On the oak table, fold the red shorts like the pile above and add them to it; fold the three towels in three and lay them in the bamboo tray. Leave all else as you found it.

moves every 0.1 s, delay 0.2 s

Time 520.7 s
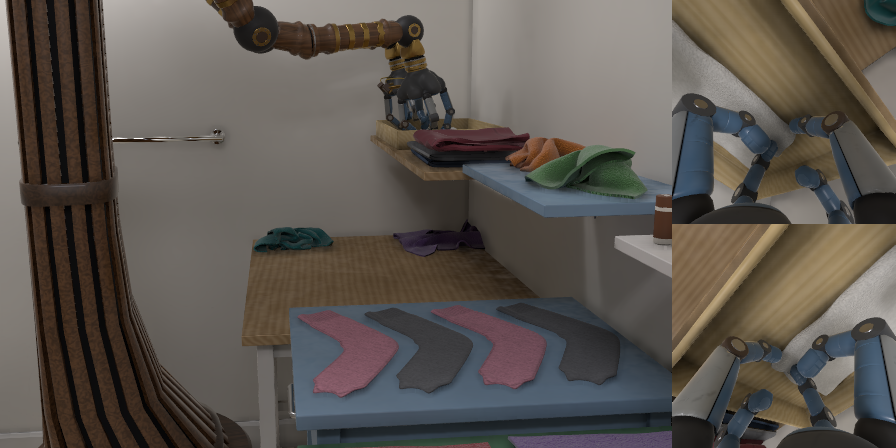C512 R564545770524597508597476510025t500482671i534500632m500527679r466500633e450477723 L558545828525597498403524491032t500524677i534500632m500473679r466500632e447476781

R496479498t500498502 L495479498499500499500
R495477498501500499500t500498502 L495477497
R494478499t500497503 L494478497499500499500
R491480499501500499500t500498502 L491480498
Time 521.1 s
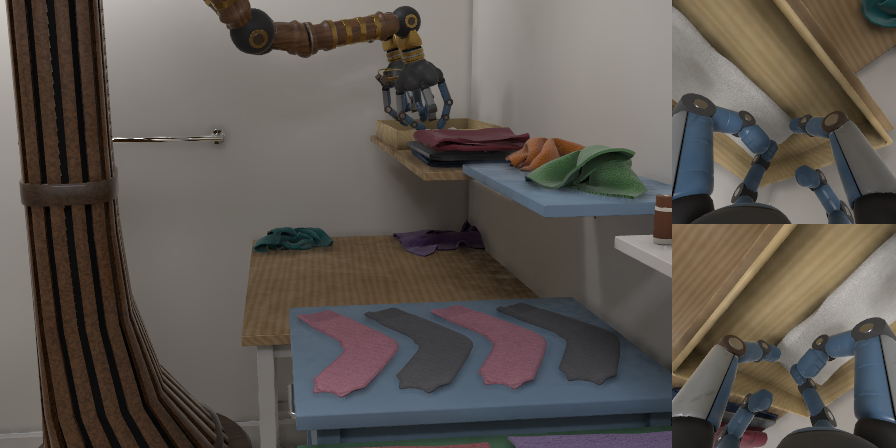C512 R562537769525596509596474509028t500480673i534500632m500527679r466500633e447478723 L557537827526596498404526491032t500524677i534500632m500473679r466500632e445478779

R487481498501500498500t500502499 L487481498500500499500
R481481497500500498500t500503497 L481481497501500498500
R476480497500500498500t500502498 L476480497501500498500
R473480497500500498500 L473480497501500498500e486511493
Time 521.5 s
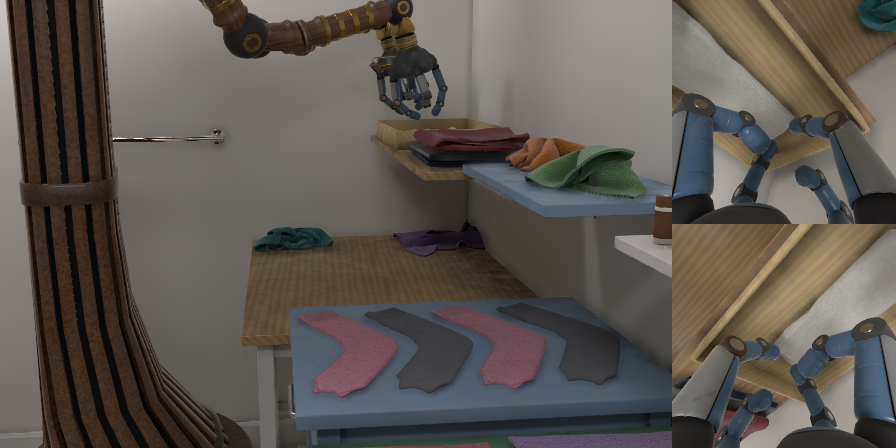C512 R557529769528596510595471509028t500480673i534500632m500527679r466500633e442482722 L551529827529596498405528490032t500524677i534500632m500473679r466500632e441481777

R472482496500500498500t500499501 L472482496500500498500e486511493
R474485496t500498502 L474485497500500498500
R477487497500500499500t500497503 L477487497500500498500
R483491498500500498500t500498502 L483490498500500499500
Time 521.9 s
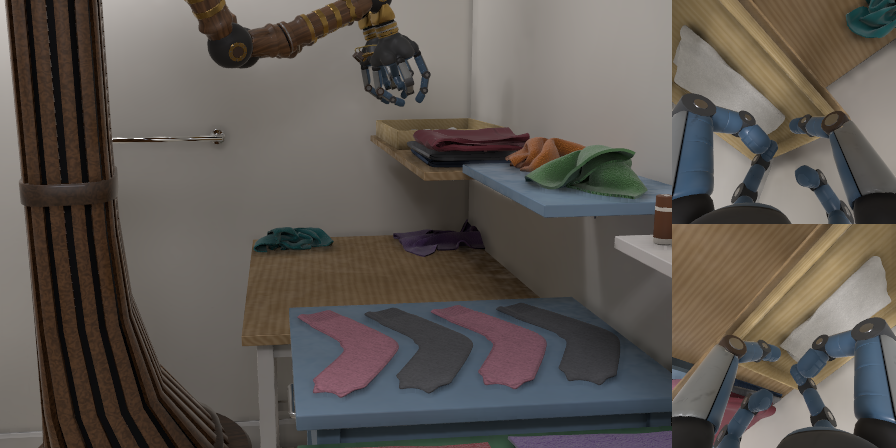C512 R547522768531595510594468509028t500480673i534500632m500527679r466500633e435486720 L541522826532595499406532491032t500524677i534500632m500473679r466500632e435486774

R489495498500500498500t500502498 L488494498501500499500
R495497498 L494497498
R497498499
R499499499
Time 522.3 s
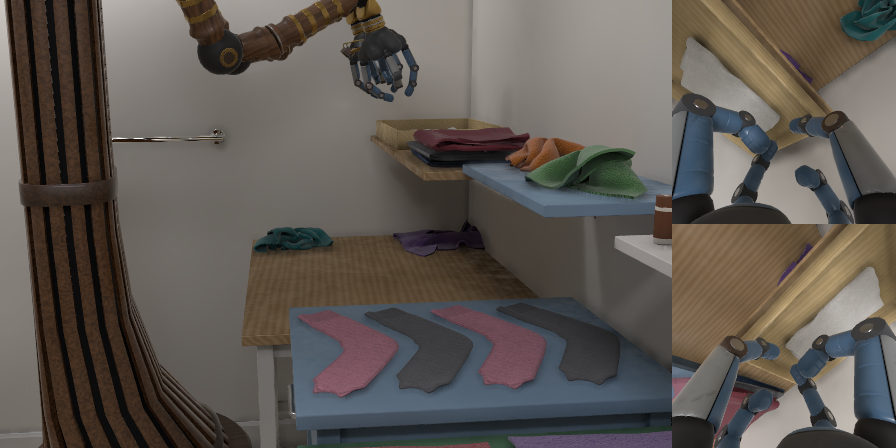C512 R541518768534594511593465509029t500479674i534500632m500527679r466500633e429490717 L535518826535594500407534491032t500524677i534500632m500473679r466500632e429491774

Rt500499501
Rt500498502
Rt500497503
R495500498t500498501 L495499499
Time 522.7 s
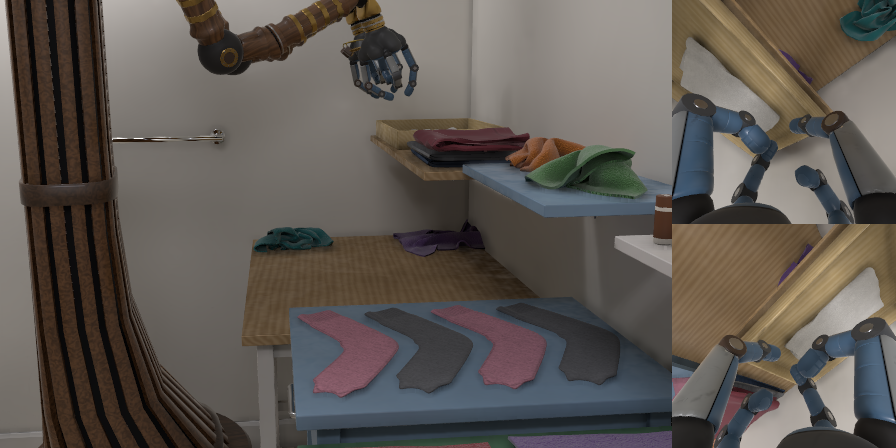C512 R541518768533594510594466509028t500479674i534500632m500527679r466500633e429490717 L535518826534594500406534491032t500524677i534500632m500473679r466500632e428491774

R489502498t500502498 L489501498
R481504498 L481504498
R472507497e483510489 L472508497
R465510497e479513484 L464510497
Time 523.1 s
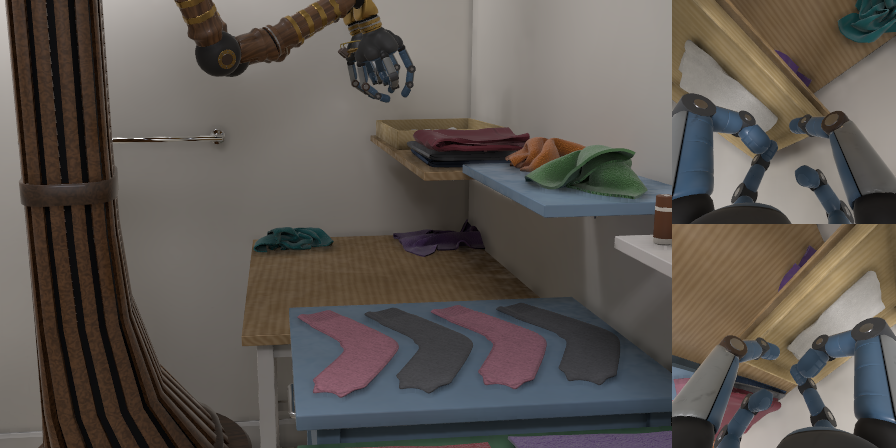C512 R536519768533594510594466509028t500480673i534500632m500527679r466500633e426492715 L531519826534594500406534491032t500524677i534500632m500473679r466500632e424493774

R461512497501500500500t500499501e479515479 L460512496501500500500
R462514497t500498502 L462514497
R465516497t500497502 L466516497
R471518497501499502500 L471518498500500502500
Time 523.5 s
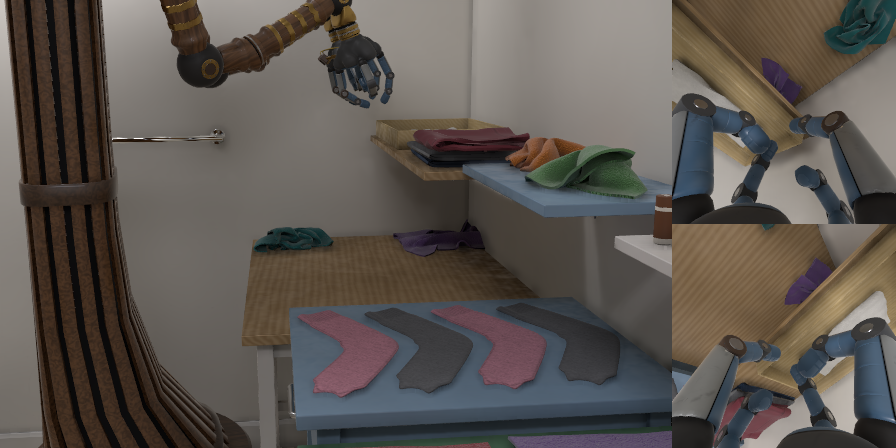C512 R520525767534593511593465509029t500479674i534500632m500527679r466500633e416499705 L515524825535594501407535491032t500524677i534500632m500473679r466500632e408501775

R476521498501499504500t500502498 L476521498500500504500
R480524498500500506500 L479524498500500505500
R480527499501500506500 L480527498500500505500
R481530498501499506500 L481530499500500505500
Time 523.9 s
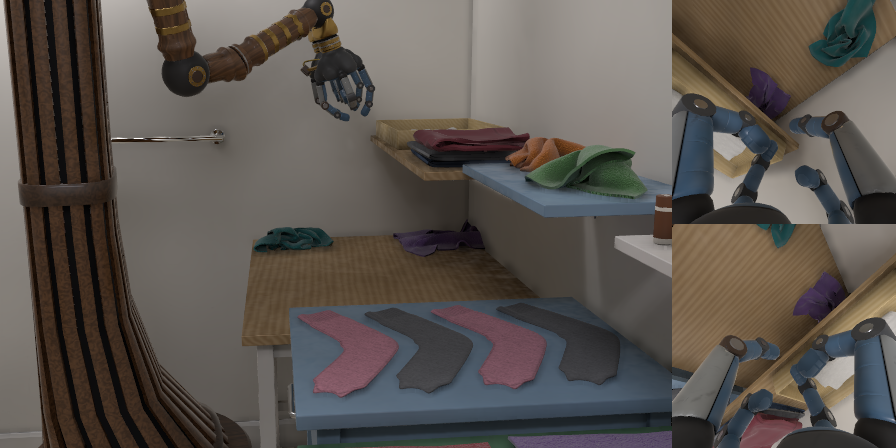C512 R509534767530595512595469509028t500480673i534500632m500527679r466500633e412503696 L503534824531595502405531491032t500524677i534500632m500473679r466500632e396505778

R482532498501499506500t500499501 L482531498500500505500
R484532499501500506500t500498502 L484532498500500506500
R486532499501500505500t500497502 L487531498500500505500
R490531499501499505500t500499501 L490531499500500505500
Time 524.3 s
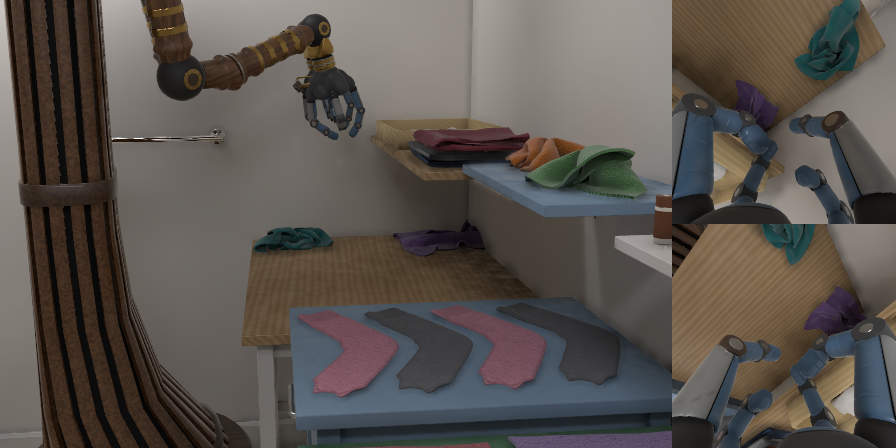C512 R501548767521597513597477509029t500479674i534500632m500527679r466500633e410505690 L496548824523597502403523491032t500524677i534500632m500473679r466500632e388507780

R492531499501499504500t500502498 L491531499499500504500
R493532498501500503500 L493531499499500503500
R493533498500500503500 L493533499500500503500
R493533499500500503500 L494533499500500503500
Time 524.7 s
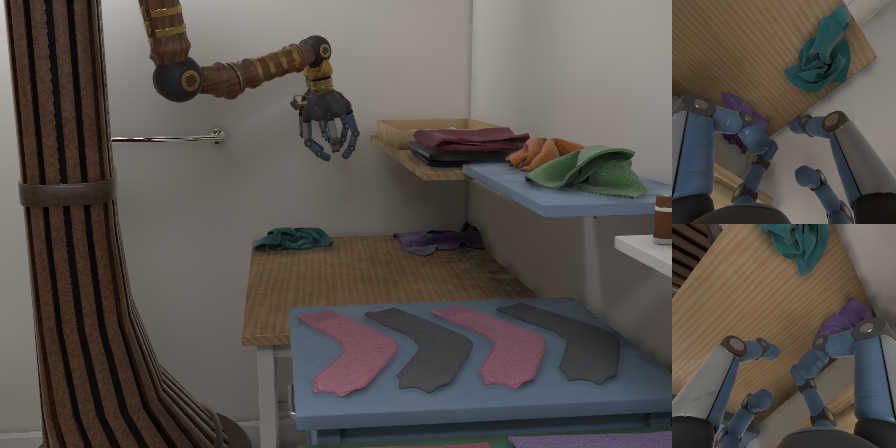C512 R498563767515598514598483510028t500480673i534500632m500527679r466500633e410505687 L492562824516599501402516491032t500524677i534500632m500473679r466500632e386507781

R493533499501500503500t500499501 L494533498500500503500
R495531498501500503500t500498502e500499505 L495530498500500503500
R496526498501500503500t500497503 L495526499500500503500
R496520500501500503500t500499501 L497520499500500502500
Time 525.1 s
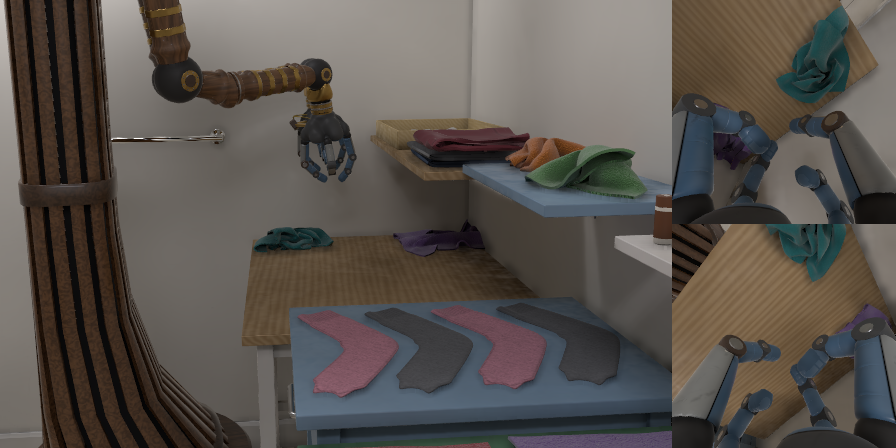C512 R495578767510599514599488509029t500479674i534500632m500527679r466500633e410505687 L489577824511599500401511491032t500524677i534500632m500473679r466500632e386507781

R498514498500500503500t500502498 L498513498500500502500
R498507499500499502500 L499506498500500502500
L499502499
hold
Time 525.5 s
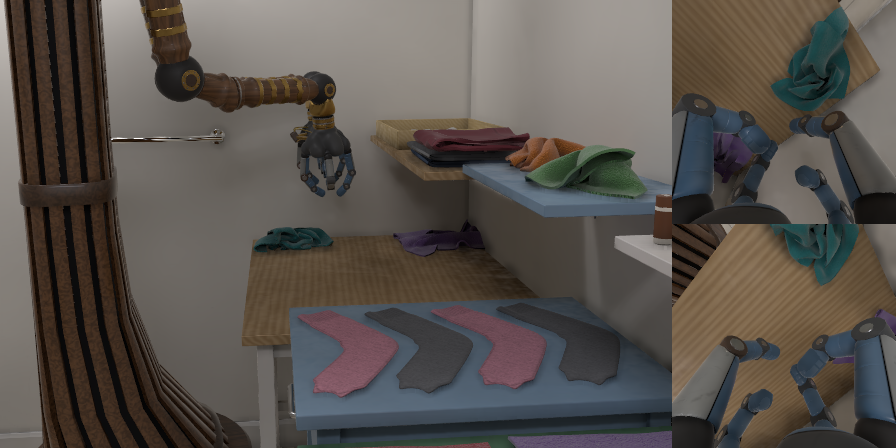C512 R494585767506599514599493510028t500480673i534500632m500527679r466500633e411505689 L489584824508600500401508491032t500524677i534500632m500473679r466500632e388507781

Rt500499501
Rt500498502
R499499496501501500500t500497502 L499500499501496500500
R498498491503502500500t500499501 L499501498501491501500
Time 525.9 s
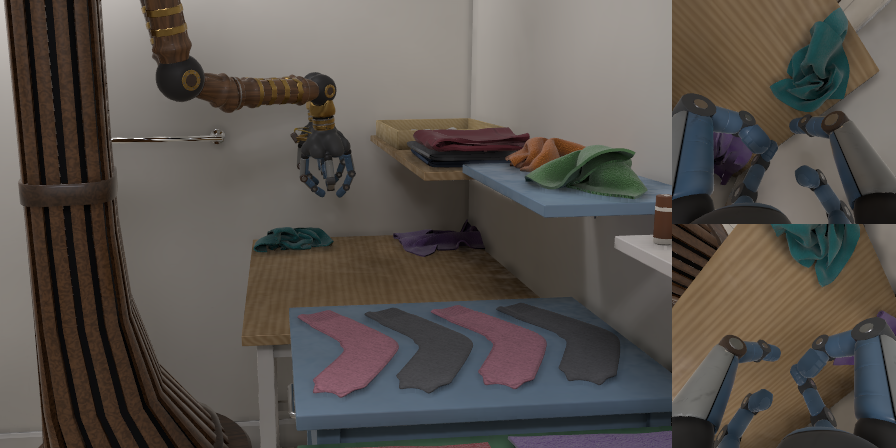C512 R494584767506599514599493510029t500479674i534500632m500527679r466500633e411505689 L489584824507600500401507491032t500524677i534500632m500473679r466500632e388507781

R497496486505502499500t500502498 L499503497500487501500
R496495483505502498500 L499505496500486500500
R495495482506503498500 L499508495501486500500
R494496482507503499500 L499510495501486500500e505499495
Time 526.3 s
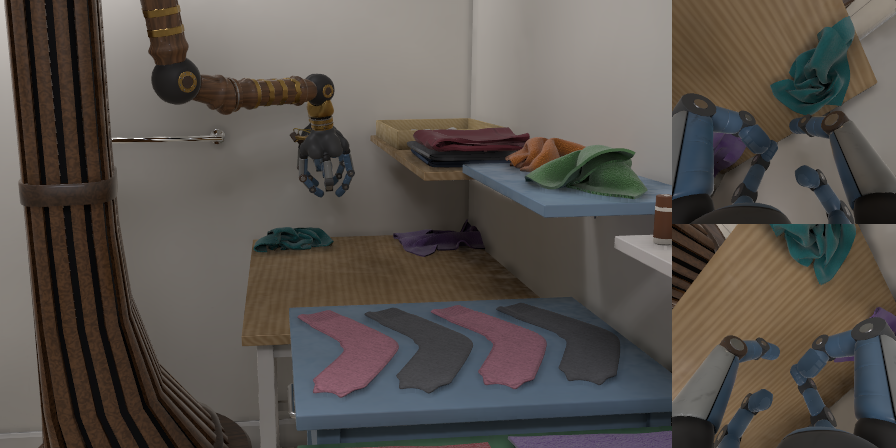C512 R493583763507598518599491507029t500479674i534500632m500527679r466500633e409506683 L488586824506600501403506476032t500524677i534500632m500473679r466500632e389506781

R495496480507503499500t500499501 L500512495501486500500
R495495479507504498500t500498502 L500514494501486500500
R494495478508504498500t500498502 L499515494500486500500
R493495478508503498500 L499515493500486500500
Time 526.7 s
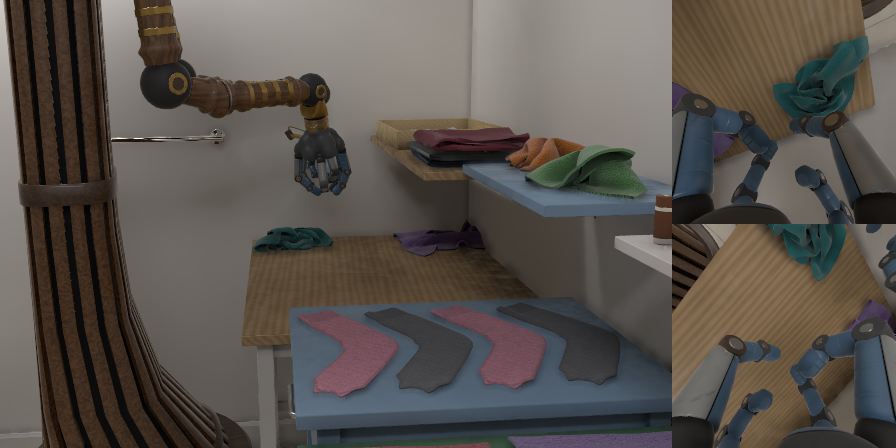C512 R491581756511596527599488501028t500480673i534500632m500527679r466500633e407508667 L488591822505600504410506456032t500524677i534500632m500473679r466500632e389506779

R494495477508503498500t500502498 L499515494501486500500
R494494477508504498500e496494456 L499515494501487500500
R493494476509504498500 L499516494500487500500
R493494477509504498500 L499516495500486500500
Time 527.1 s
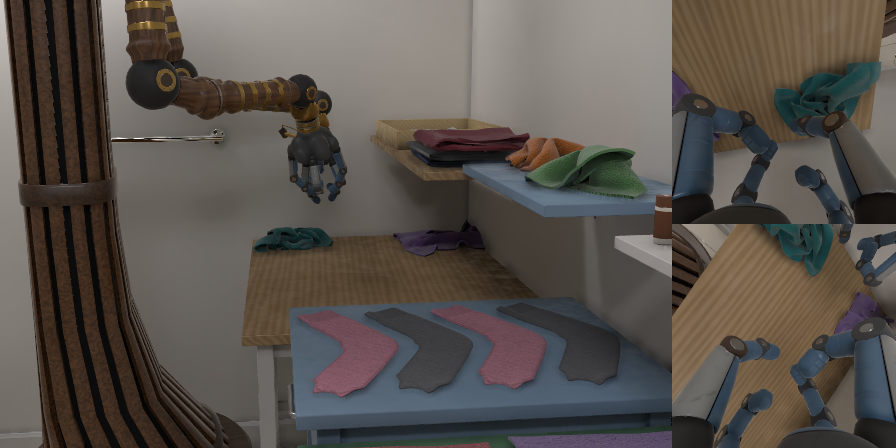C512 R489579745517591538599484493028t500480673i534500632m500527679r466500633e405506643 L489599819504600506423506436032t500524677i534500632m500473679r466500632e391506778

R494495477508504498500t500499501 L499515495501486500500
R494495478508504497500t500498502 L499516494501487500500
R493495478508504497500t500497503 L500518494500487500500
R493495479508503498500t500498501 L499519494500487500500
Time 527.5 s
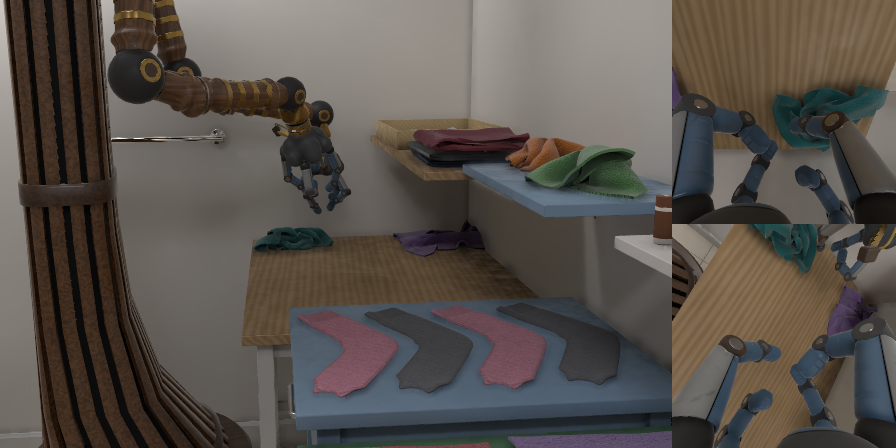C512 R487576736523585547597482484028t500479674i534500632m500527679r466500633e400502626 L488607817501600507439506421032t500524677i534500632m500473679r466500632e394505777

R494495480508503498500t500502498e490487471 L499520493501487500500
R494495481507503498500e491487473 L499520493501487500500
R494495482506503498500 L499519494500487500500
R495496484506503498500 L500517495500488500500
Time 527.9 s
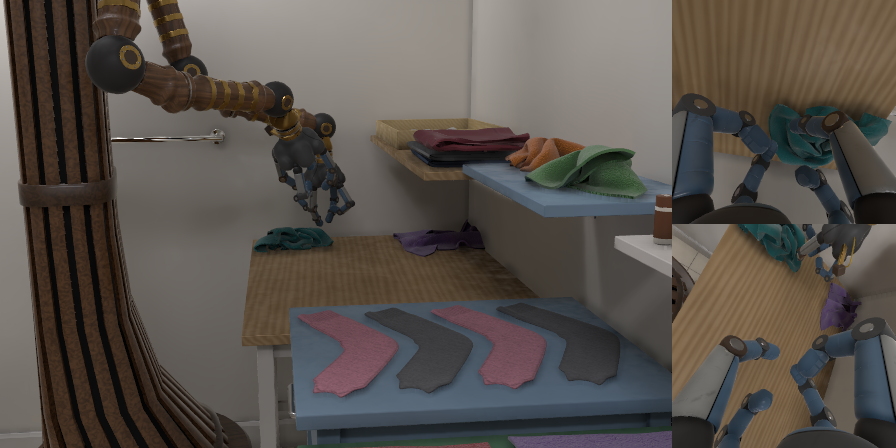C512 R484574727529579555596481477028t500480673i534500632m500527679r466500633e395496613 L488616814499600508456506411032t500524677i534500632m500473679r466500632e399504775

R495497485506503498500t500499501 L499513496501488500500
R495496487505502498500t500498502 L499508497501487500500
R496497491504501499500t500497502 L499504498500490500500
L499501500500495500500
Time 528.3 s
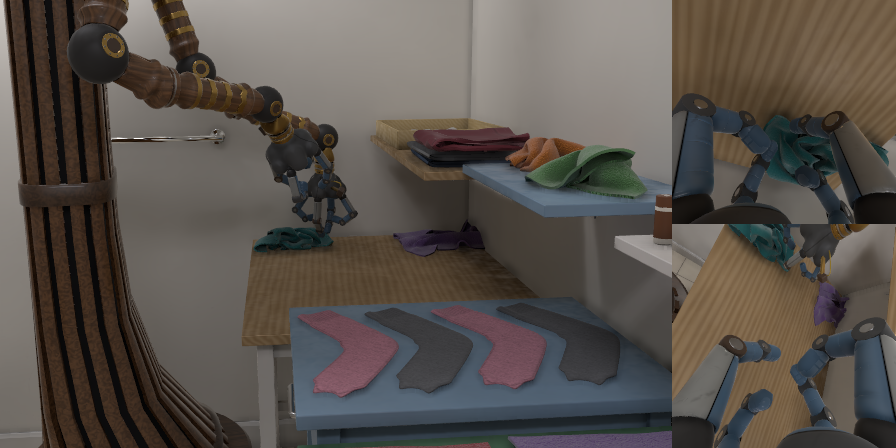C512 R483572720533573560594481471028t500479674i534500632m500527679r466500633e390492606 L488622812497600508474507404032t500524677i534500632m500473679r466500632e405502774

R499499500t500502498
R499499501
L499500500
hold
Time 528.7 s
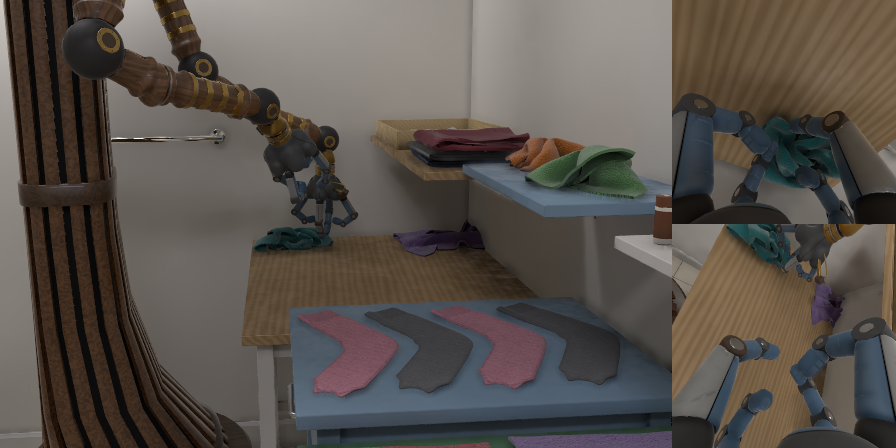C512 R483572719533572561594481471028t500480673i534500632m500527679r466500633e390491604 L488623812497600508479507403032t500524677i534500632m500473679r466500632e405502774

Rt500499501
R499500502t500498502
Rt500497503
Rt500498501
Rt500502498
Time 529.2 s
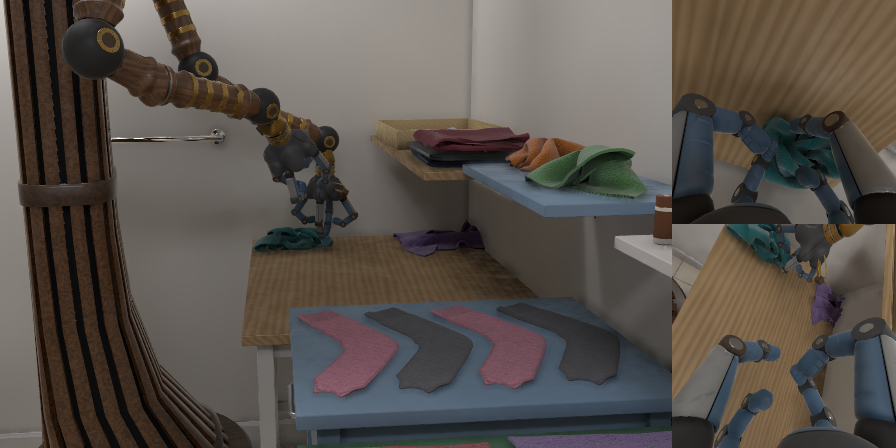C512 R482572719533572561594481471029t500479674i534500632m500527679r466500633e390491604 L488623812497600508478507403032t500524677i534500632m500473679r466500632e405502774

hold
hold
L499504501
Rt500499501 L499510501
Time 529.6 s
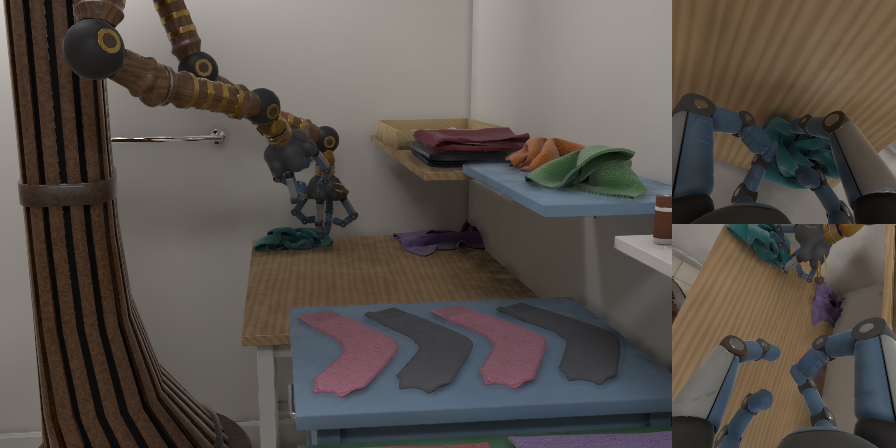C512 R483572720533572561594481471028t500480673i534500632m500527679r466500633e390491604 L488623812497600508478507403032t500524677i534500632m500473679r466500632e405502774

Rt500498502 L499513501
Rt500497502 L499514501
L499514501
R498499501t500502498 L499512501
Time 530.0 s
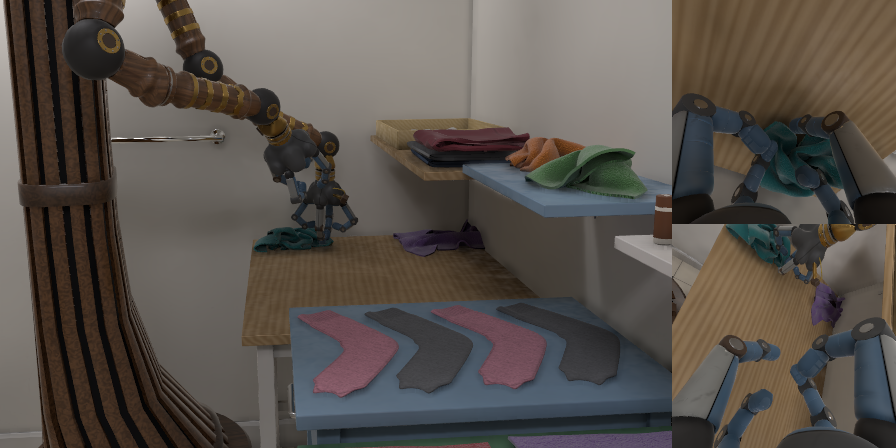C512 R483572720533572561594481471030t500478674i534500632m500527679r466500633e390491604 L489628812497600508478507403032t500524677i534500632m500473679r466500632e410500775

L499506501
hold
hold
Rt500499501
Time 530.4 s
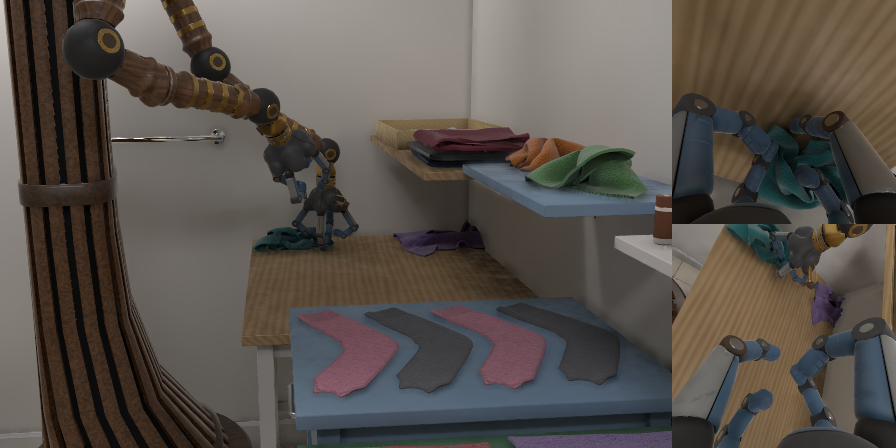C512 R482572720533572561594481471028t500480673i534500632m500527679r466500633e390491604 L489632812497600508478507403031t500524677i534500632m500474678r466500632e413499776

Rt500498502
Rt500497502
Rt500499501 L499500501
Rt500502498 L499501502
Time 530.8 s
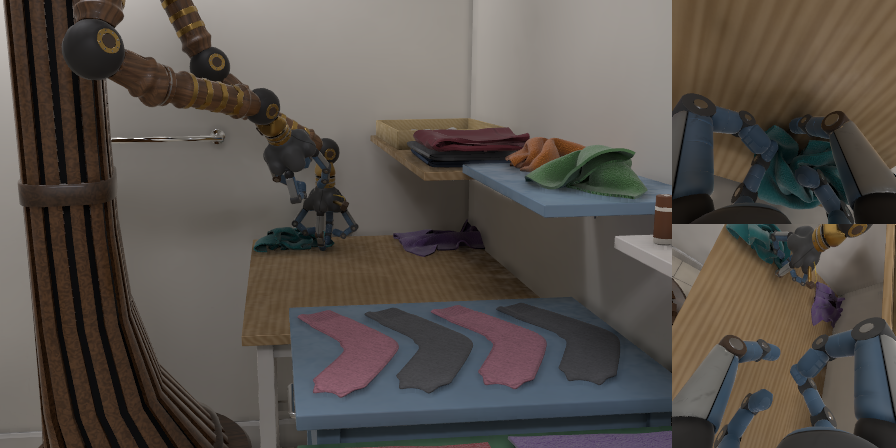C512 R482572720533572561594481471030t500478674i534500632m500527679r466500633e390491604 L489632812497600508478507403031t500524677i534500632m500473678r466500632e413499776

hold
Lt500498497
Lt500497496
Rt500499501
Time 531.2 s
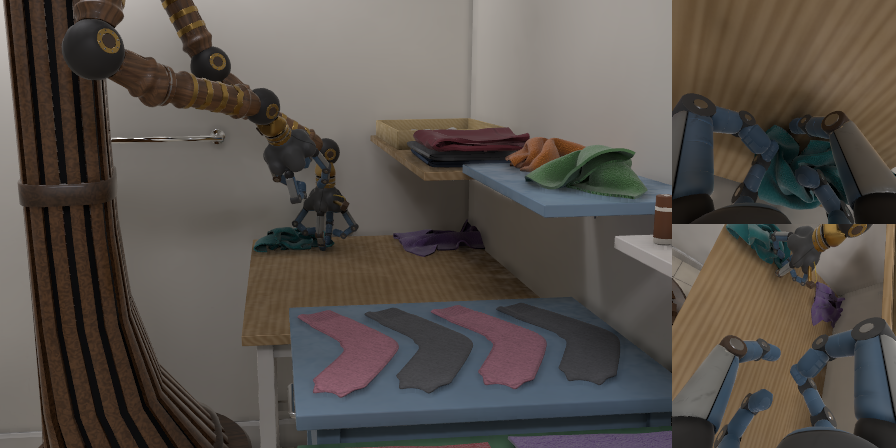C512 R482572720533572561594481471028t500480672i534500632m500527679r466500633e390491604 L489632813497600508478507403029t500523675i534500632m500474678r466500632e414499777

Rt500498502 Lt500494504m500507500
Rt500498503 Lt500493503
Rt500499501 Lt500490501
Rt500502498 Lt500486496m500507500
Lt500487496m500507500
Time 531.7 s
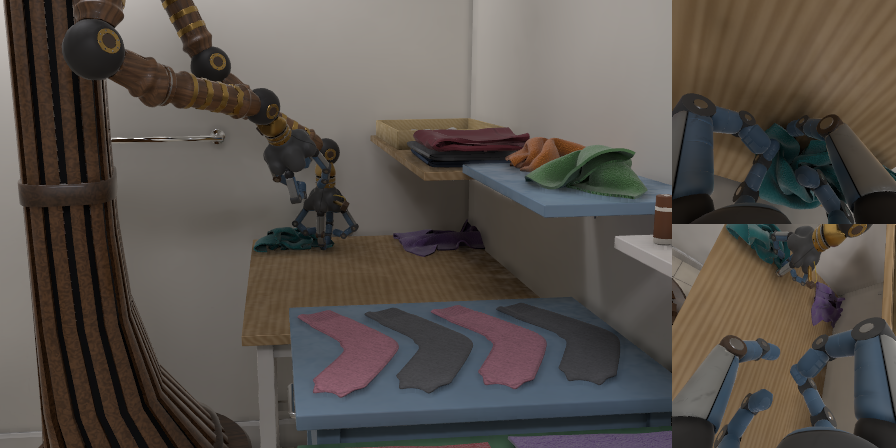C512 R482572720533572561594481471030t500478675i534500632m500527679r466500633e390491604 L489632813497600508478507403017t500516677i534500632m500480678r466500632e414499777

Lt500492498m500507499
Lt500497500m500507499
Rt500499501 Lt500498500m500508498
Rt500498502
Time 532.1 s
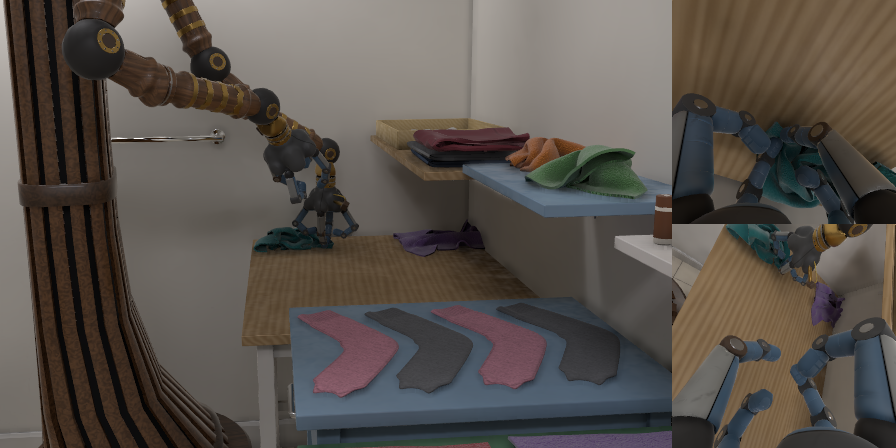C512 R482572720533572561594481471027t500480673i534500632m500527679r466500633e390491604 L489631813497600508478507403003t500506676i534500632m499484680r466500632e413499777

Rt500497503 Lm501510496
Rt500498501 Lm501510496
Rt500502498
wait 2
L498500499
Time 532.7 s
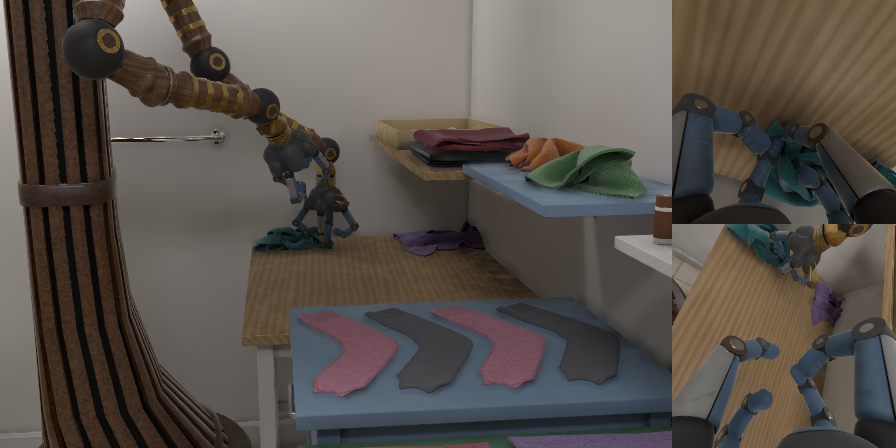C512 R482572720533572561594481471029t500479674i534500632m500527679r466500633e390491605 L489631813497600508478508403002t500507677i534500632m500485680r466500632e413499776

Rt500499501 L498497498499499499500
Rt500498502 L499492497
Rt500497502 L500487497499499499500
L501484496
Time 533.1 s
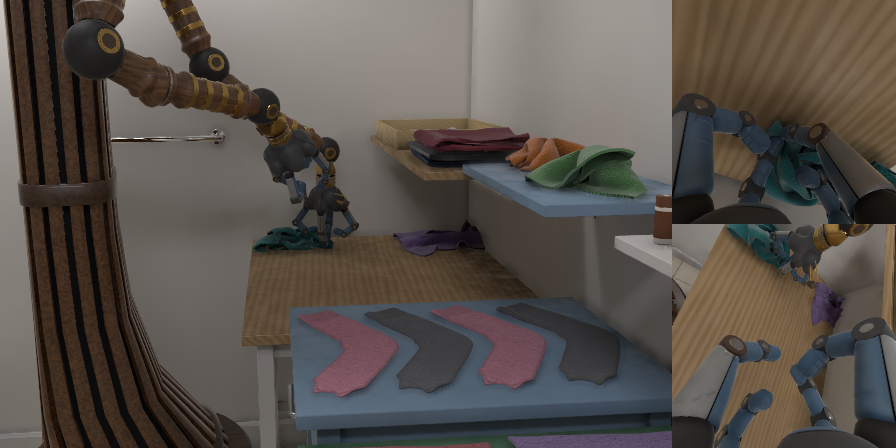C512 R482572720533572561594481471028t500480673i534500632m500527679r466500633e390491604 L489630812497600508479507402001t500507677i534500632m500486680r466500632e411500775

Rt500502498 L500482496499499499500
L501481495
L501481495499499499500e490503494
L502479494498498498500
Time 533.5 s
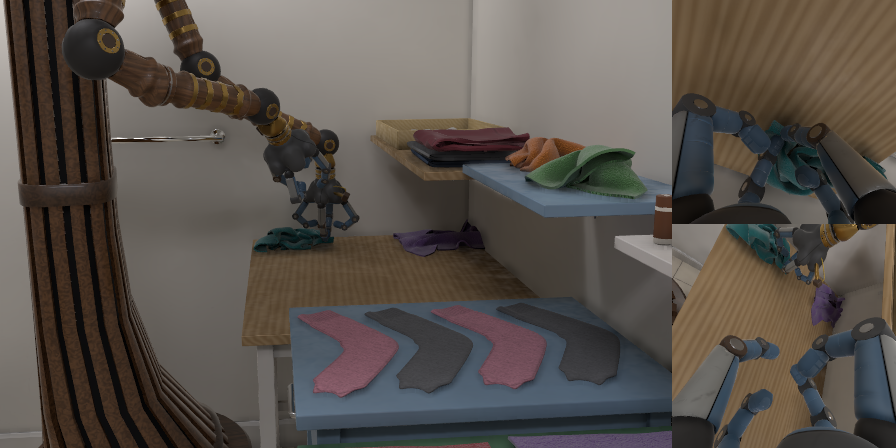C512 R482572720533572561594481471029t500479674i534500632m500527679r466500633e390491604 L490623810499600507481507402001t500507677i534500632m500486680r466500632e404502774

Rt500499501 L501478493497497497500
Rt500498502 L501477492497496497500
Rt500497502 L501475491497496497500
L502472489497496496500
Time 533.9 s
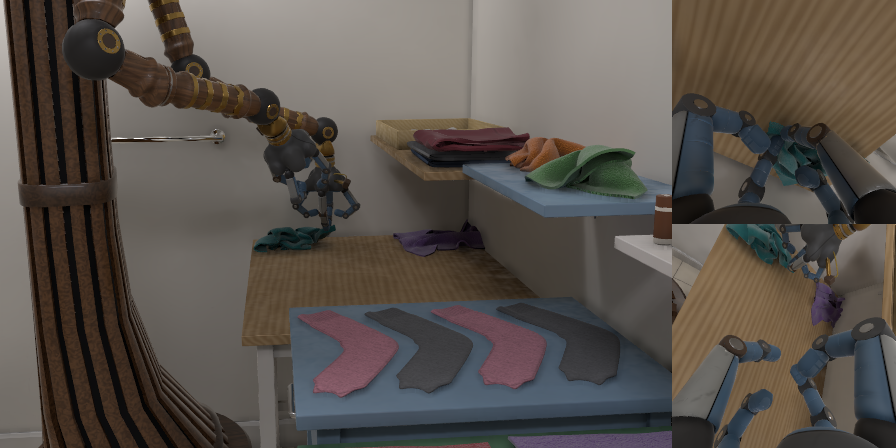C512 R482572720533572561594481471028t500480673i534500632m500527679r466500633e390491604 L491614807502600504484505401001t500507677i534500632m500486680r466500632e397505773

Rt500502498 L502471488497496496500
L502470487497496497500
L502469487497496497500
L502469487497496497500
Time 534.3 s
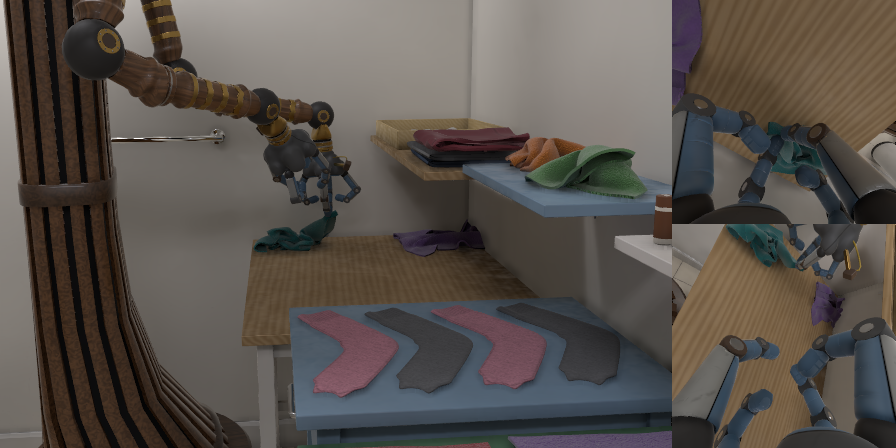C512 R482572720533572561594481471029t500479674i534500632m500527679r466500633e390491604 L492602802508600501491502400001t500507677i534500632m500486680r466500632e388507775

Rt500499501 L501469487497496497500
Rt500498502 L502469486497497496500
Rt500497502 L501469488497496496500
Rt500499501 L501470488497496497500
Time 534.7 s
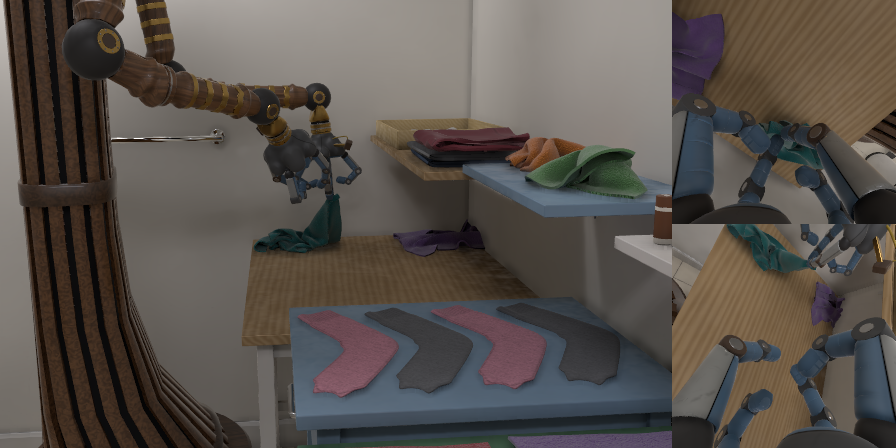C512 R482572720533572561594481471028t500480673i534500632m500527679r466500633e390491604 L494588796513599498497499400001t500507677i534500632m500486680r466500632e382508779

Rt500502498 L501471488497496497500
L501470488497496496500
L501470487497496496500
L501469486497496496500
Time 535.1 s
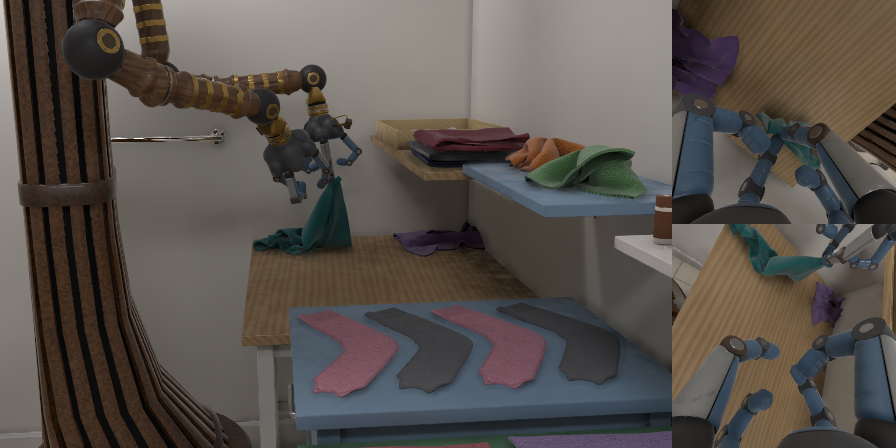C512 R482572720533572561594481471029t500479673i534500632m500527679r466500633e390491604 L495575790518598496503495400001t500507677i534500632m500486680r466500632e377508782

Rt500499501 L500469487497495496500
Rt500498502 L500470487497495496500
Rt500497503 L501470487497496496500
Rt500499501 L501470487497496496500
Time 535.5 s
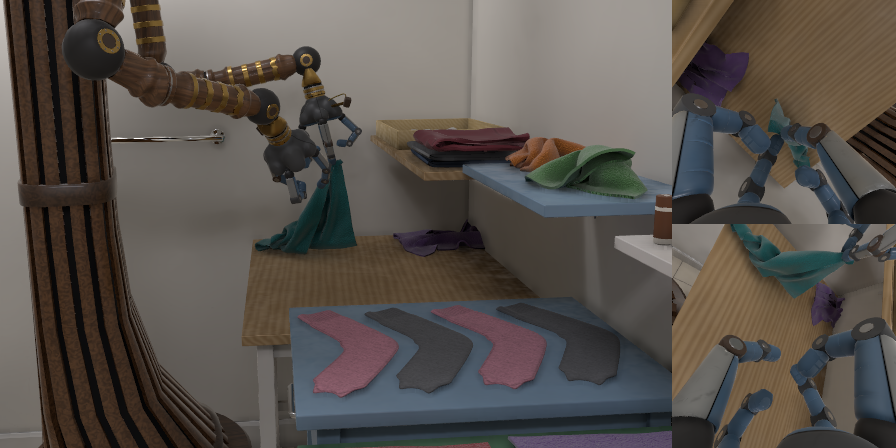C512 R482572720533572561594481471028t500480673i534500632m500527679r466500633e390491604 L496561784525597493509491401001t500507677i534500632m500486680r466500632e374508784

Rt500502498 L500470487497496496500
L500471488497496496500
L501472489497496496500
L500473489497496496500
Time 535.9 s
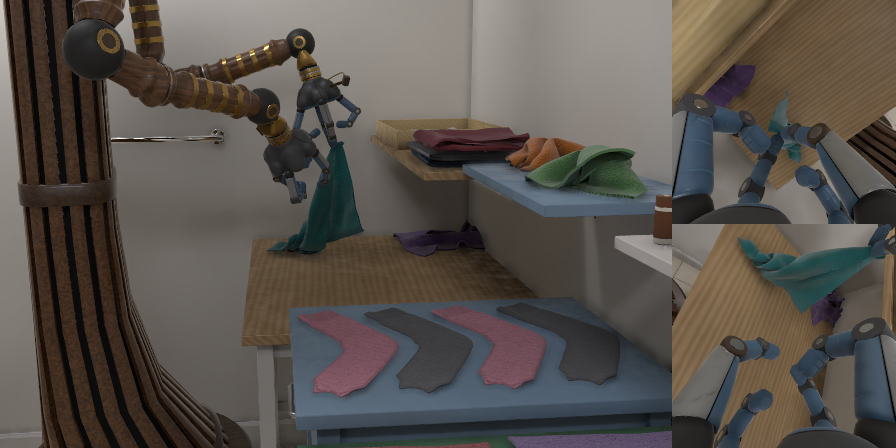C512 R482572720533572561594481471029t500478674i534500632m500527679r466500633e390491604 L496550779531595492514487402001t500507677i534500632m501486680r466500632e373508784

Rt500499501 L500473490497496496500
Rt500498502 L500474491497496497500
Rt500497502 L501474490498497497500
Rt500499501 L501473490498498498500
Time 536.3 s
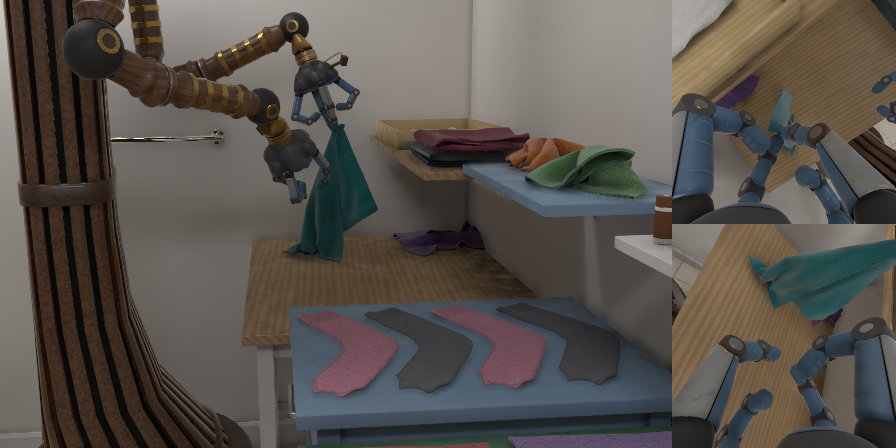C512 R482572720533572561594481471028t500480673i534500632m500527679r466500633e390491604 L497536774538592490520481404001t500507677i534500632m501486680r466500632e373508784

Rt500502498 L500472490498498498500
L501472490498497497500
L501472490498497497500
L500473491498497498500
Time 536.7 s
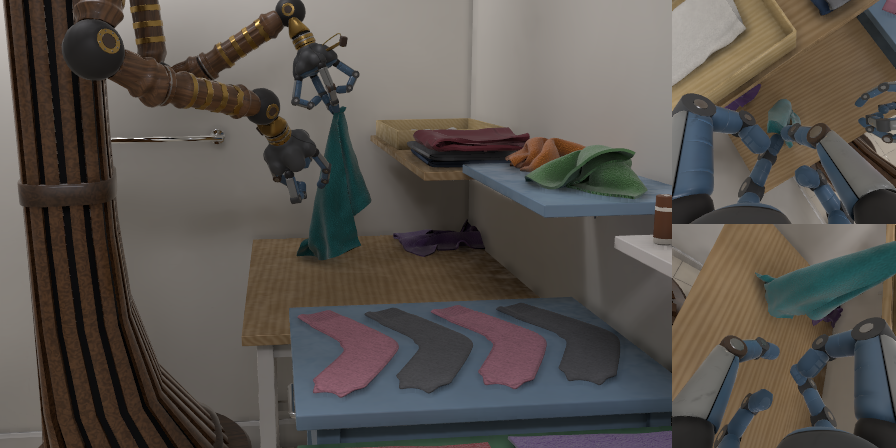C512 R482572720533572561594481471029t500479673i534500632m500527679r466500633e390491605 L498524769542590488523477405001t500507677i534500632m501486680r466500632e376508781

Rt500499501 L500474491499497498500
Rt500498502 L500476492499498498500
Rt500498503 L500478493498498497500
Rt500499501 L500482494498497497500
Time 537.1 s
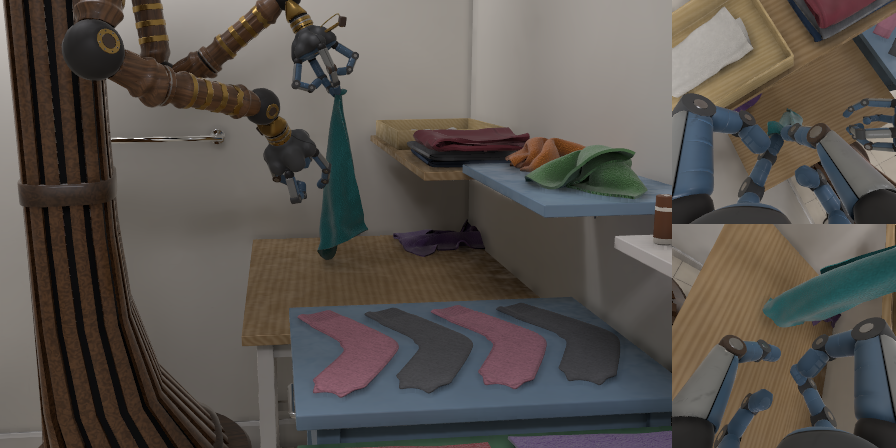C512 R482572720533572561594481471028t500480673i534500632m500527679r466500633e390491605 L499513764545588488527474407001t500507677i534500632m501486680r466500632e381508777

Rt500502498 L499485495498497498500
L499489497498497498500
L499493499499498497500
L499497500499499498500
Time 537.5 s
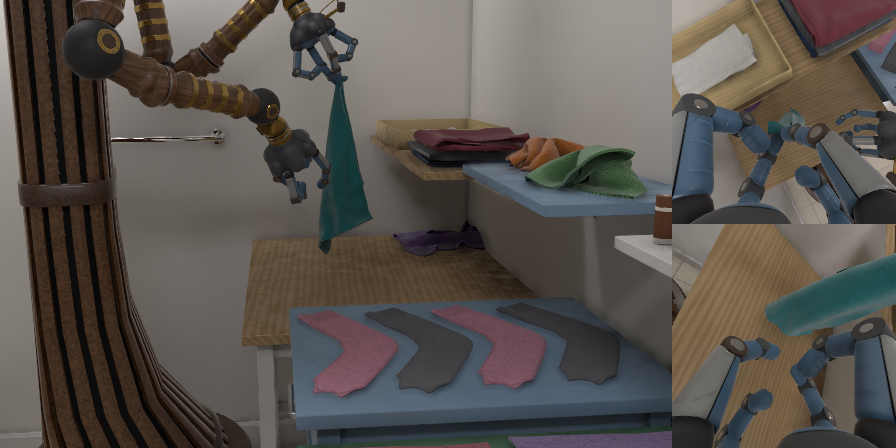C512 R482572720533572561594481471028t500479674i534500632m500527679r466500633e390491605 L500505762549586488530470409001t500507677i534500632m501487680r466500632e382507776

Rt500499501
Rt500498502 L498499501
Rt500497502
hold
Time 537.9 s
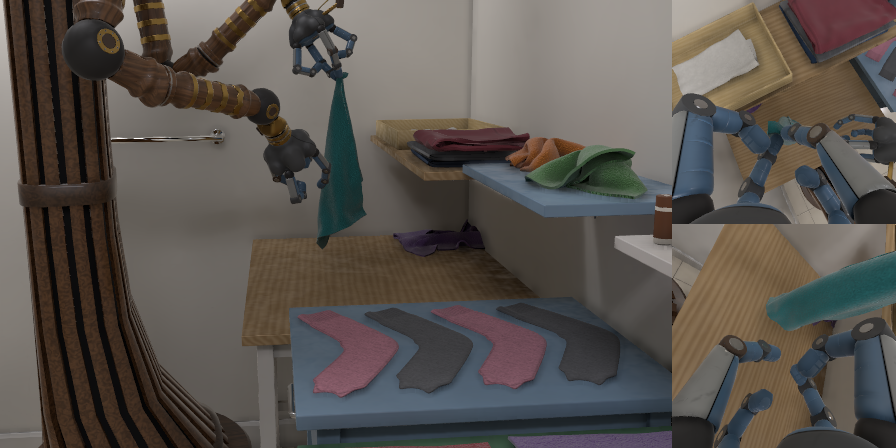C512 R482572720533572561594481471028t500480673i534500632m500527679r466500633e390491605 L500504761551585488530469410001t500507677i534500632m501487680r466500632e381508776

Rt500502498
hold
hold
hold
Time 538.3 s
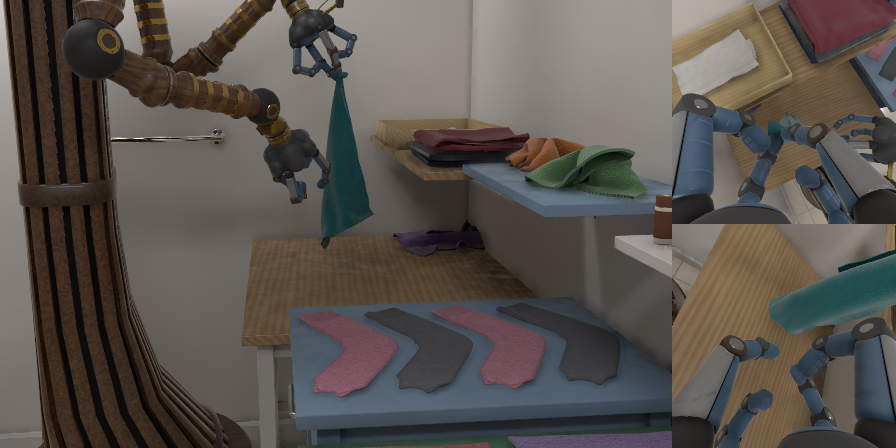C512 R482572720533572561594481471029t500479674i534500632m500527679r466500633e390491605 L500504761551585488530469410001t500507677i534500632m501487680r466500632e381508776

Rt500499501
Rt500498502
Rt500497503
Rt500498501
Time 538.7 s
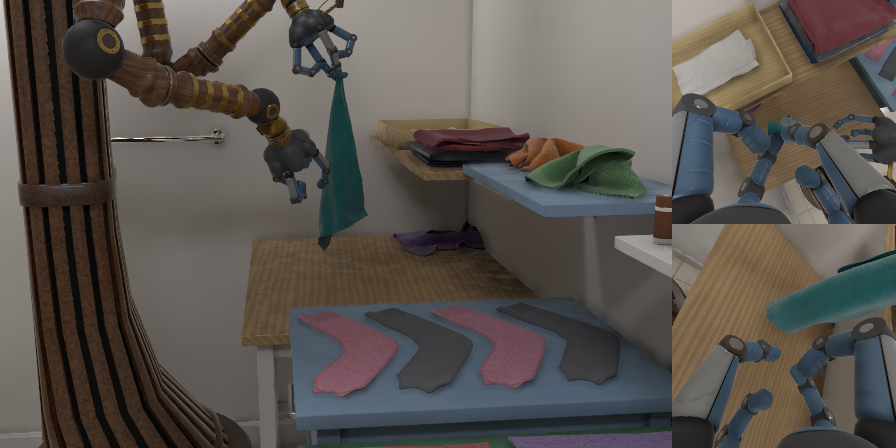C512 R482572720533572561594481471028t500480673i534500632m500527679r466500633e390491605 L500504761551585488530469410001t500507677i534500632m501487680r466500632e381508776

Rt500502498
hold
hold
hold
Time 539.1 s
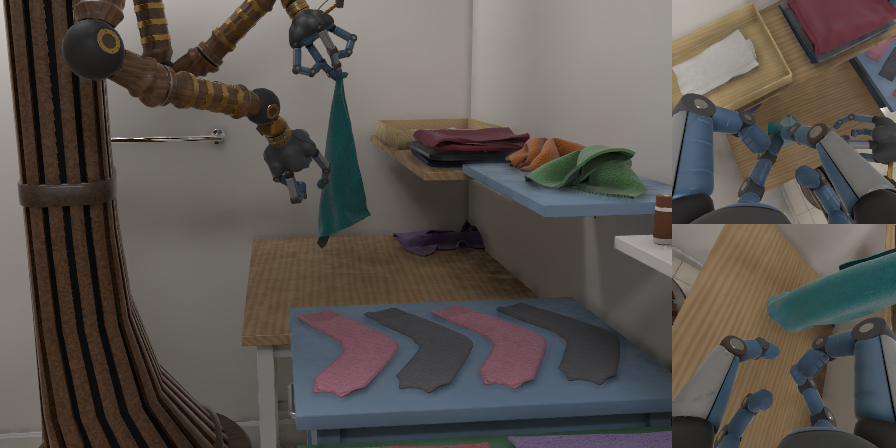C512 R482572720533572561594481471029t500479674i534500632m500527679r466500633e390491605 L500504761551585488530469410001t500507677i534500632m501487680r466500632e381508776

Rt500499501
Rt500498502
Rt500497502
hold
